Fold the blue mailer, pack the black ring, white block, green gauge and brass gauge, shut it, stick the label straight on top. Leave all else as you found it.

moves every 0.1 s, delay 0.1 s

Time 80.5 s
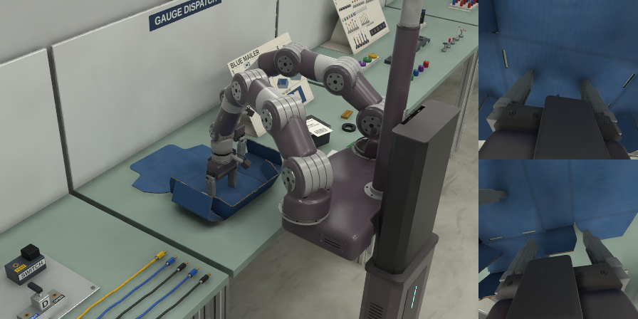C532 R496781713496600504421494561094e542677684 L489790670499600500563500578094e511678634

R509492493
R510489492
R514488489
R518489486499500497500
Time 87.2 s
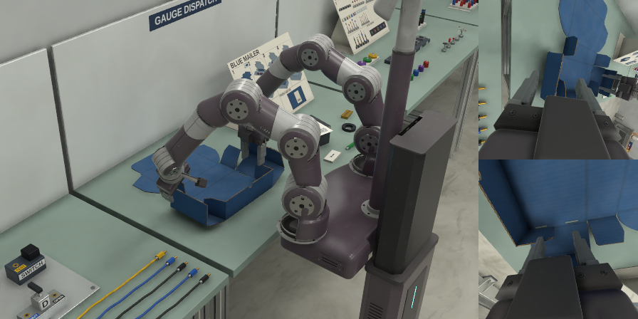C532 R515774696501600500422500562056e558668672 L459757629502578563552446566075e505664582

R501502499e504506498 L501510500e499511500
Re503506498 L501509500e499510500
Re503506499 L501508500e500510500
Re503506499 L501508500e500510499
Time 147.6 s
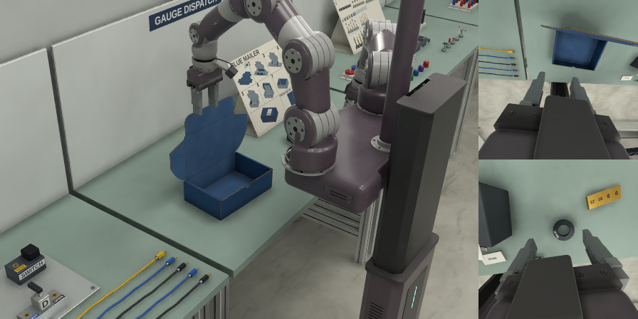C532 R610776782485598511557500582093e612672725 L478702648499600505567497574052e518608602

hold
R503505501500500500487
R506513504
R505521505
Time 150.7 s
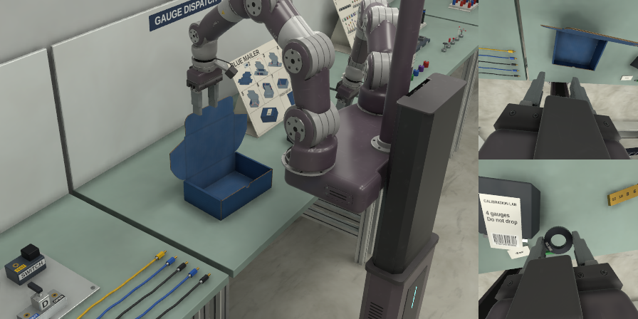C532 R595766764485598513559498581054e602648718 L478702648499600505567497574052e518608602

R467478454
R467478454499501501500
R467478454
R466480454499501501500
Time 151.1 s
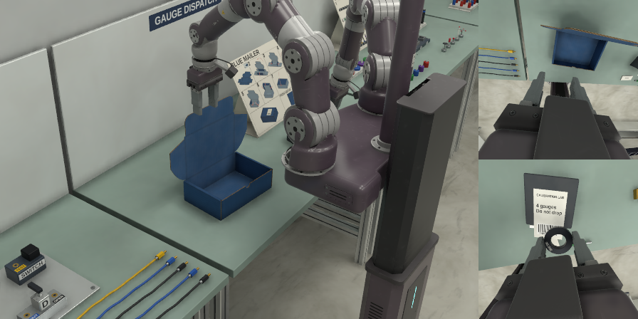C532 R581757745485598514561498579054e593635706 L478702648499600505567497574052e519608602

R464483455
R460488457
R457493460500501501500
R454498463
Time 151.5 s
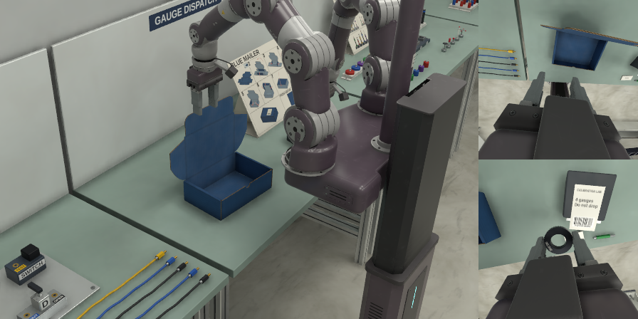C532 R567751729485598514561499579054e585630696 L478702648499600505567497574052e519608602

R452502466499501501500
R451505468499501501500
R450507469
R450506469500501501500
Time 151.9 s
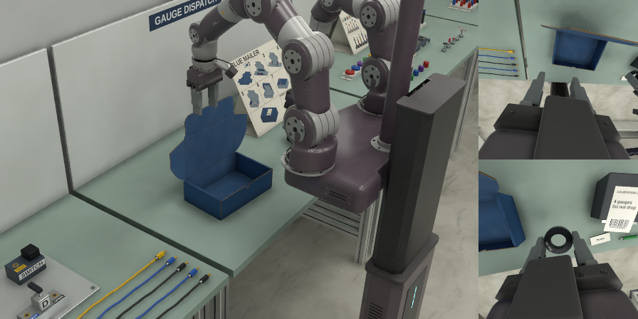C532 R543752713485598514563498577054e565631685 L478702648499600505567497574052e519608602

R450506469
R450506469500501502500
R450507469
R450506469
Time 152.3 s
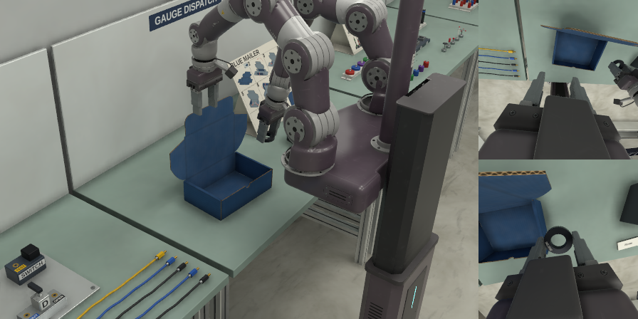C532 R524756701485598515565498576054e552633680 L478702648499600505567497574052e519608602

R451506471500501501500
R460505476
R471503483
R484500491
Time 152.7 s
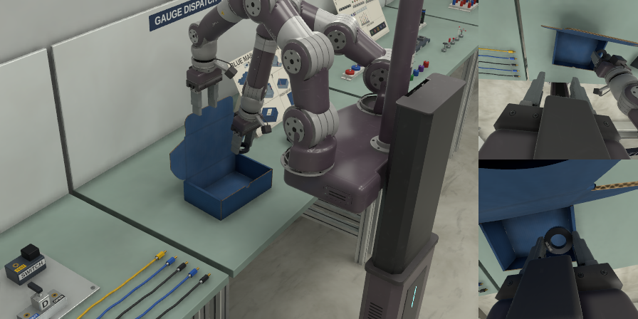C532 R503759688484597516566499575054e533637670 L478702648499600505567497574052e519608602

hold
hold
hold
R501499499500500500500
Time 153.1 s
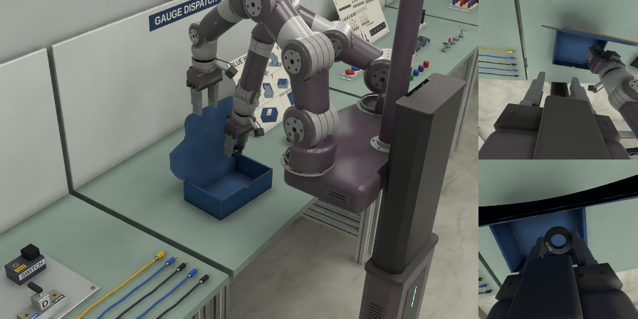C532 R500759687484597515566499576054e533638670 L478702648499600505567497574052e519608602

hold
R503506499
R508519499
R509535499
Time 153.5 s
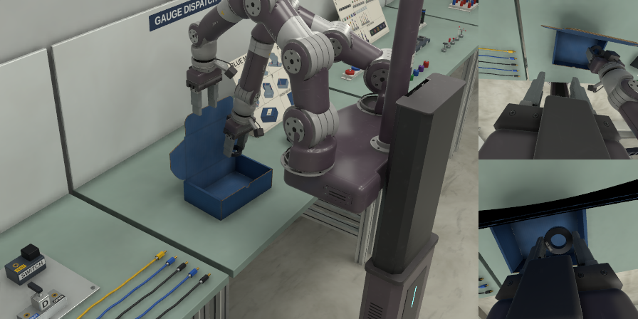C532 R500761687484598515565499576054e533639670 L478702648499600505567497574052e519608602

R506550499
R504551499
R501540500
R500526500
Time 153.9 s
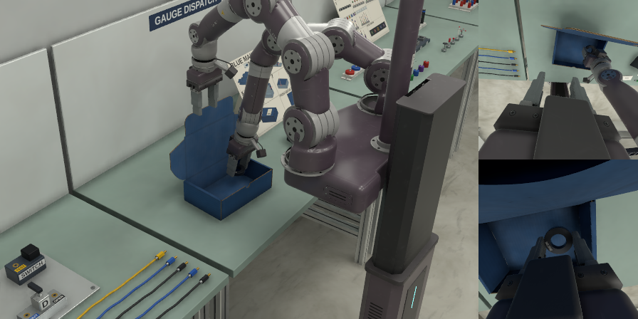C532 R502781687484597515566499575054e531658671 L478702648499600505567497574052e519608602

R501515499
R501508499500500500512
R501503499500500500500
hold
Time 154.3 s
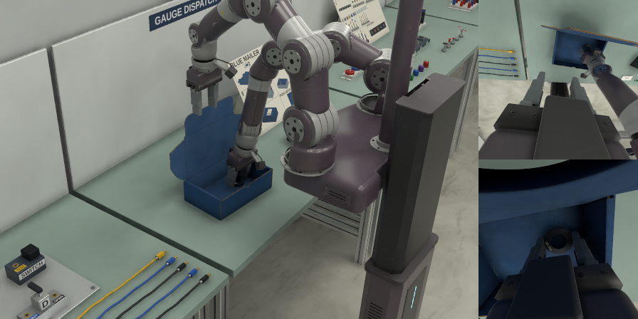C532 R502790687484597515566499575066e531667671 L478702648499600505567497574052e519608602

hold
hold
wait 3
R503500500
hold
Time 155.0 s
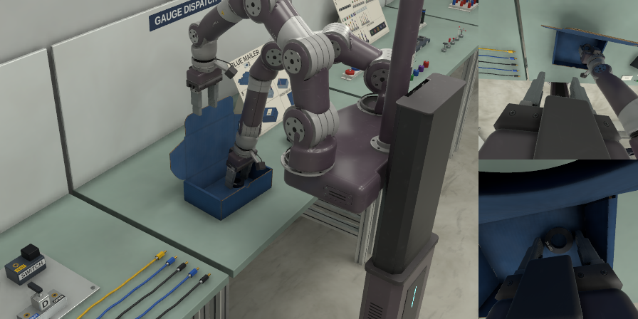C532 R502790687484597515565499576066e531667671 L478702648499600505567497574052e519608602

hold
hold
R501484500
R502468500500500500492
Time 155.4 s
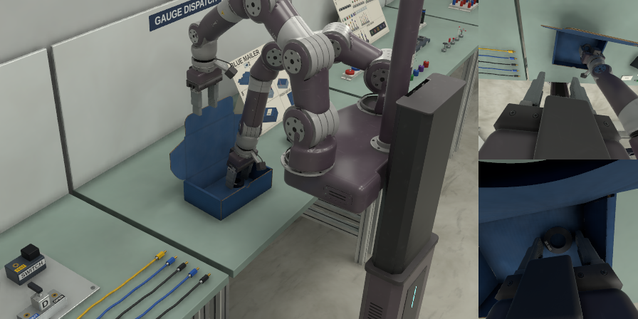C532 R502787687483597515565499576066e532664671 L478702648500600505567497574052e519608602

R505456501499503500500
R510450504498508500500
R524457513496513500500
R538471522495517500500
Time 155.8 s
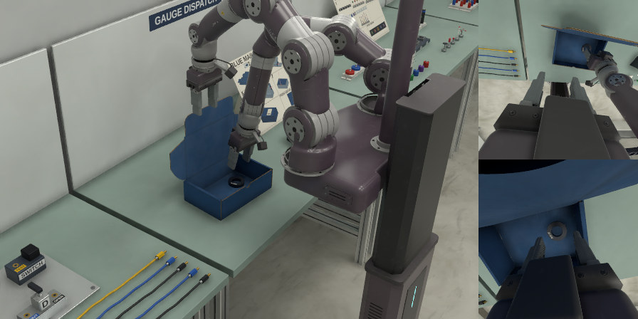C532 R507768690484598514574502568058e536645673 L478702648500600505567496574052e519608602

R547485527495519500500
R551494529496519500500
R552499530496519499500
R551500530496519499500
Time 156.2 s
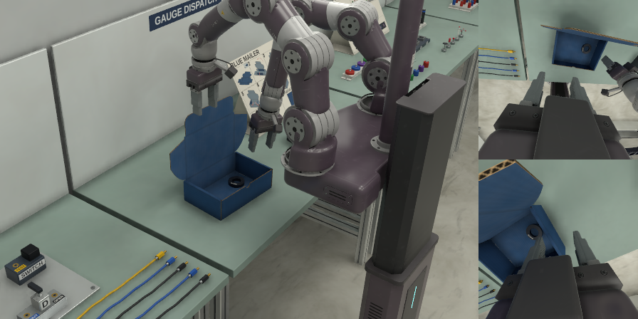C532 R524764701486598512588507547058e547640681 L478702648500600505567497574052e519608602

R551500529496520499500
R551500529496520499500
R551500529496520499500
R551500530497519498500
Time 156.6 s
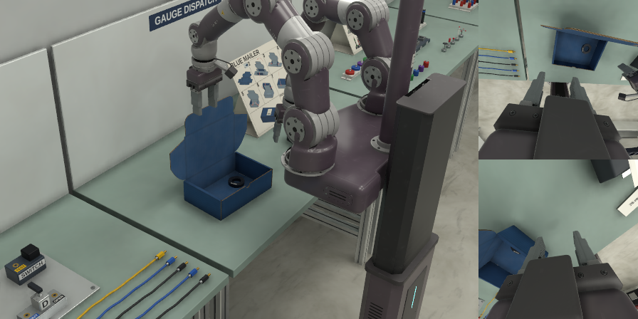C532 R549764716490599508598509515058e565639697 L478702648500600505567497574052e519608602

R551500530497519498500
R549500528497519498500
R543500524498517498500
R537500521498515498500
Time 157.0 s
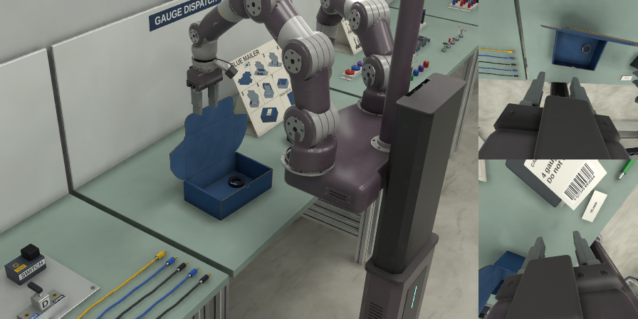C532 R569764729494600505599507488058e578638711 L478702648499600505567497574052e519608602

R534500519498513498500
R529501515499511498500
R524500511499510498500
R522499510499509498500 L500499498
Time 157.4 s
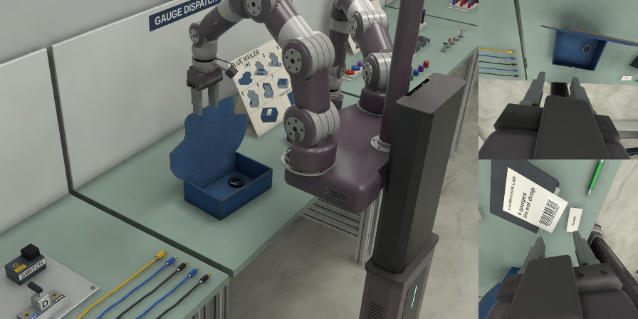C532 R580764736495600504596506472058e585638718 L478702649499600505567497574052e519608602

R522499511498508498500
R527500514498510498500
R538501520498514498500
R544505525498518497500
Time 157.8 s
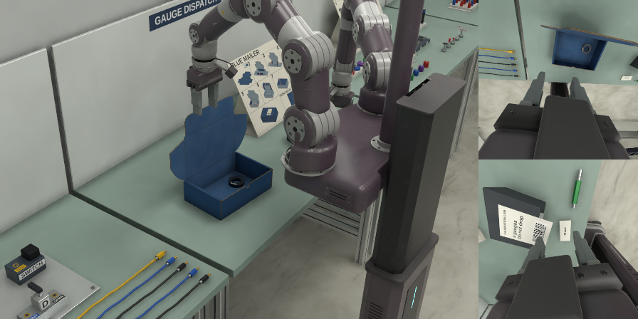C532 R594764744497600501589503455058e597640722 L478702648499600505567497574052e519608602

R544514525499519497500
R535522520499515498500
R517526510500508498500
R504522502
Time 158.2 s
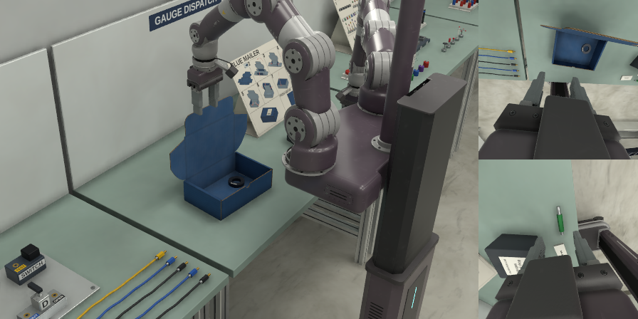C532 R608773753500600499578499437058e606651726 L479702649499600505567497574052e518608602

R499511498
R499502498
hold
hold
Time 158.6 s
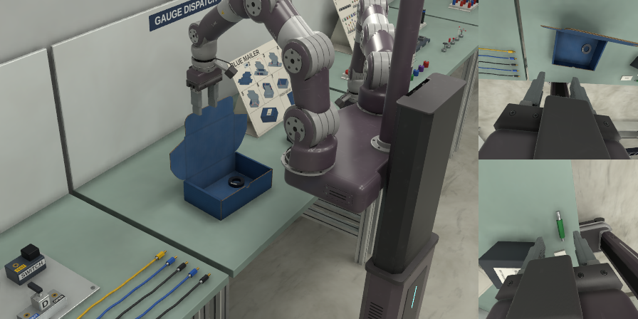C532 R608776753501600500578499437058e606654726 L478702648499600505567497574052e518608602

hold
hold
R498499498
hold
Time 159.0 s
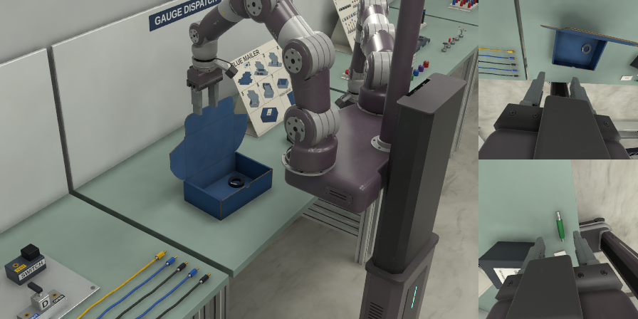C532 R607777753501600500578499437058e605654726 L478702648499600505567497574052e518608602

hold
hold
R501506497500500501481
R502515495
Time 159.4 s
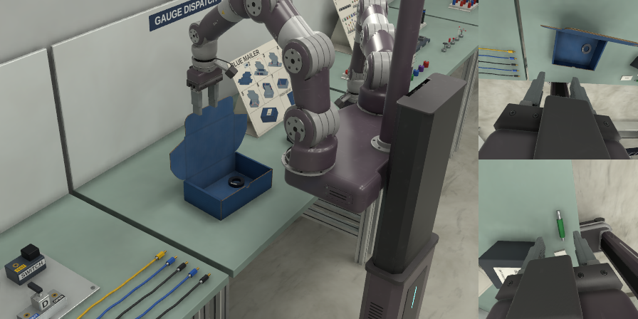C532 R607778752500600500578500437046e606655727 L478702648499600505567497574052e519608602

R502522496500499500500
R501525496
R501521497
R501515499
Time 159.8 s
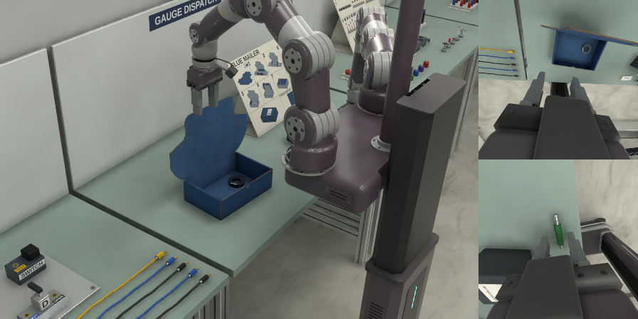C532 R608788751500600499578499437039e606665728 L478702649499600505567497574052e519608602

R500510499
R500506498
hold
hold
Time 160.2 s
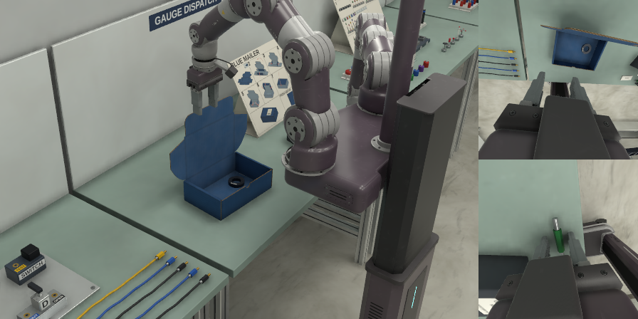C532 R608792751500600500578499437039e606668728 L478702648499600505567497574052e518608602

R500499499
R500499499500499500461
hold
hold
hold
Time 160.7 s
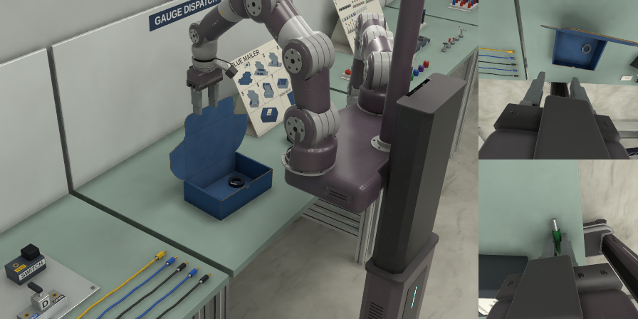C532 R608792751500600499579499438013e606668728 L478702648499600505567497574052e518608602

hold
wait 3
R500484499 L492499488
R498468496 L484499478
R487462485500494500500 L482499475
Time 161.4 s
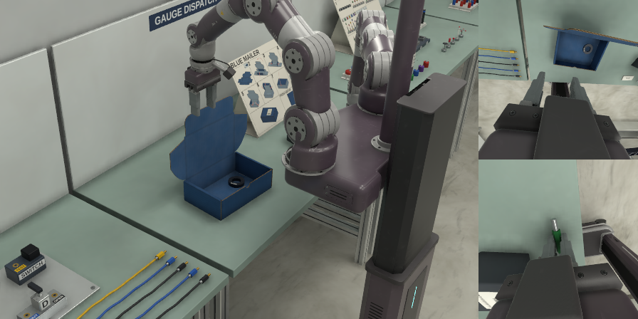C532 R608785751500600500579500438013e606661727 L475702644500600505567497574052e517608600

R475464473500487500500 L485500478
R466473465500483500500 L491500486
R463483461499483500500
R472491469499487500500
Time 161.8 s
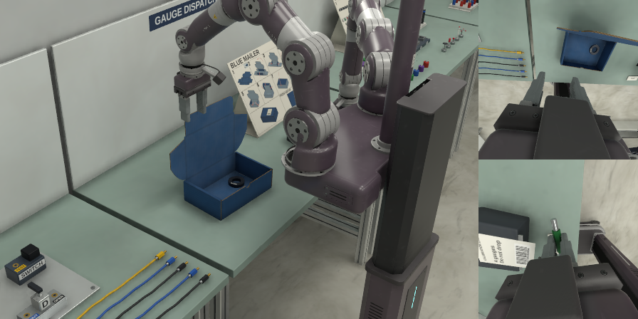C532 R596774739501600501589500455013e598649725 L471702638500600505567496574052e516608598

R482495479500492501500
R486496483500494501500
R486496483500494500500
R486496483500494500500
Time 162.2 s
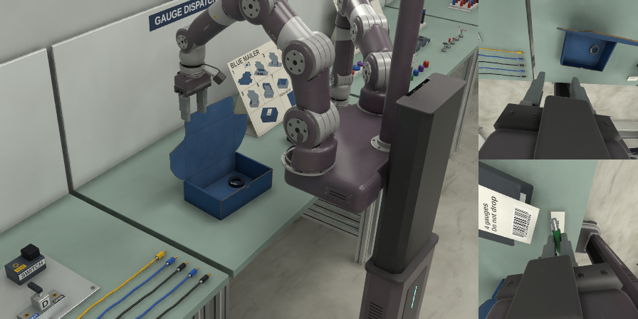C532 R587772730500600500594500467013e589645722 L471702639499600505567497574052e516608598

R483495480500492500500
R472493470500488500500
R463491461501484500500
R459490458501483500500
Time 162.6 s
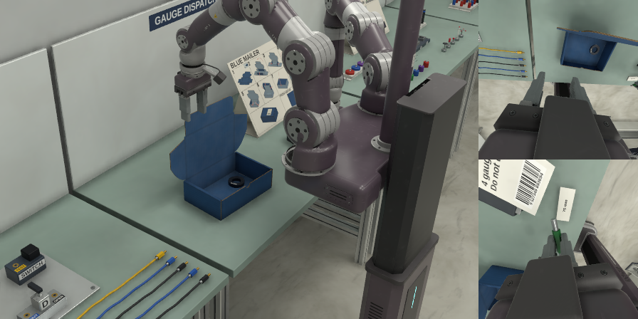C532 R575769717500600502599500485013e574642716 L471702639499600505567497574052e516608598

R457490459500483501500
R454491462499483501500
R452492465499482501500
R450493470500482501500
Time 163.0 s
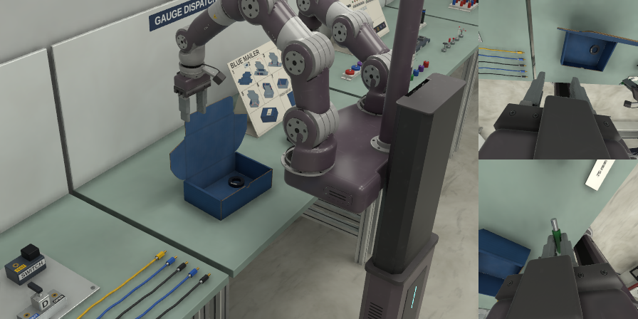C532 R555766701500600502599500512013e553638700 L471702638499600505567497574052e516608598

R448494473500483501500
R446495475499483501500
R446495477499482501500
R445494478500482501500
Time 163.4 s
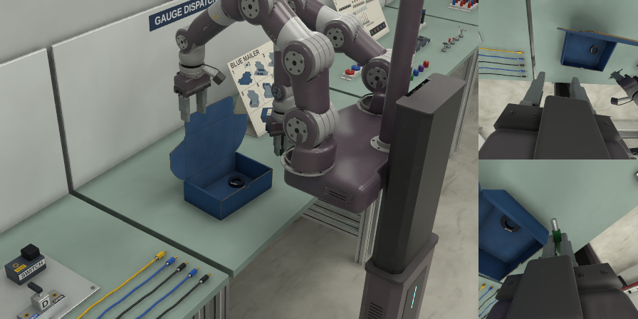C532 R532764689499600501593501537013e540637684 L471702638499600505567497574052e516608598

R443493479501483500500
R444494477502483500500
R445494476501482501500
R445494476500482501500
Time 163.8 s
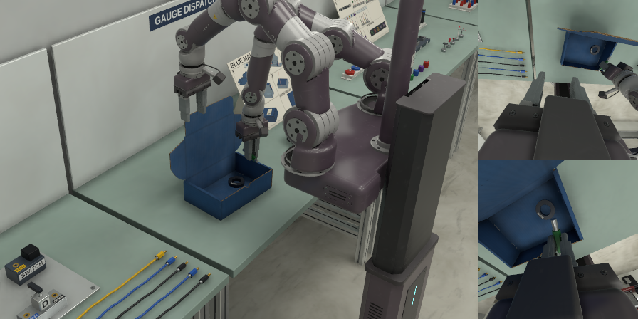C532 R507762679499600503580499561013e532639669 L470702638499600505567497574052e516608598

R449495478500484501500
R460496483500487501500
R473496489500491501500
R487497495
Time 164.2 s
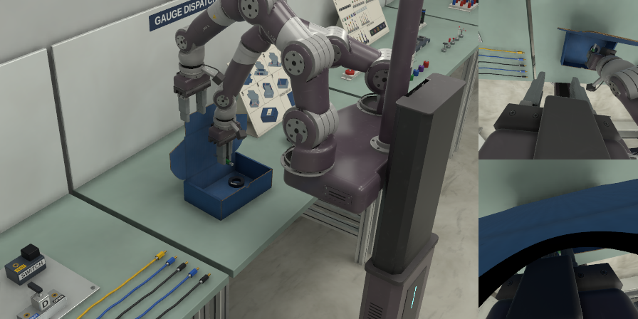C532 R489760671499600503566499575013e528644661 L470702638499600505567497574052e516608598

R497499499500499501500
R501499501
hold
hold
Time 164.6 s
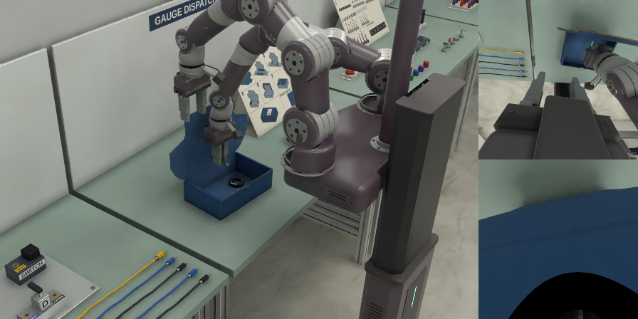C532 R488760671498600503565499576013e528645661 L470702638499600505567497574052e516608598

hold
R501499501
R502499501 L502498500
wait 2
R499513499
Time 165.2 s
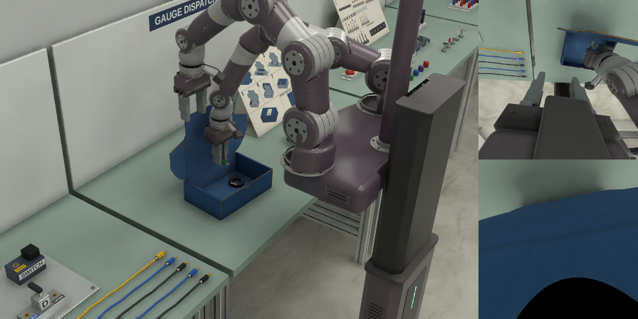C532 R488760671498600503565499576013e528645661 L471702638500600505567497574052e516608598

R496530499
R497545499
R499553500
R501547500
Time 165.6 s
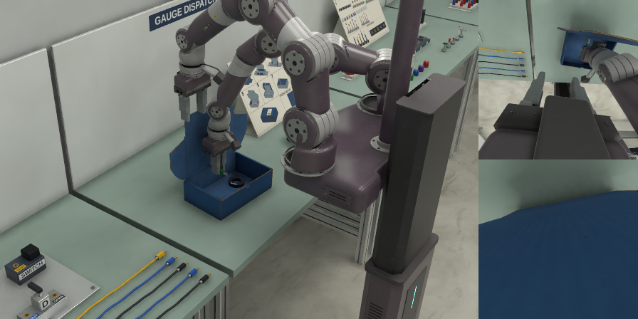C532 R487775670499600502565499576013e524662662 L471702638499600505567497574052e516608598

R502534500
R502521499 L502499500
R501512500500501501510
R501505500500501501509
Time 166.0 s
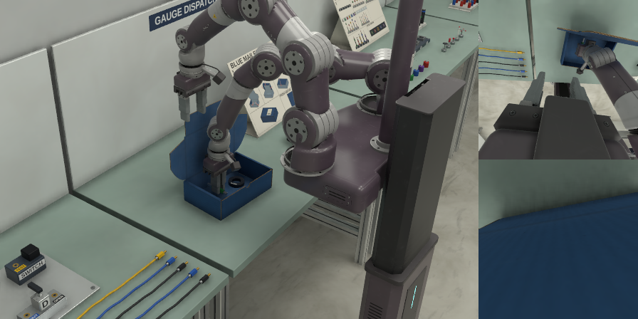C532 R487789670498600503565499576013e524671662 L471702638499600505567497574052e516608598

hold
hold
hold
hold
R501485500
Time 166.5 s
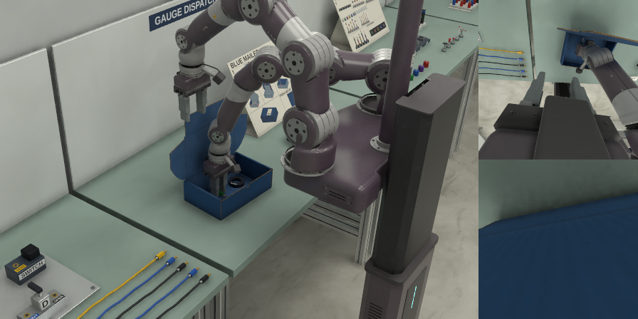C532 R487790670497600503566500575022e524673662 L471702638500600505567497574052e516608598

R503469501500501500540
R512459504500505500540
R524456508500511500531 L504500500500501500526
R537463513499515499500 L513507505500506500500
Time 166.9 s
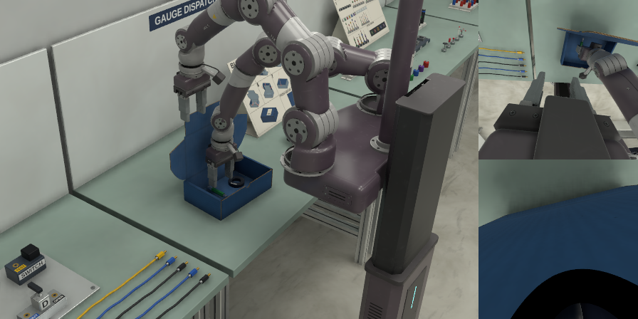C532 R492774672497600503572500570071e526655663 L471702638500600505567496574057e516608598

R548473517499517499500 L523517511501513500500
R552479519499517499500 L533525516502519500500
R553482519499517499500 L540530519502524500500
R554483519500518499500 L542532520503526500500
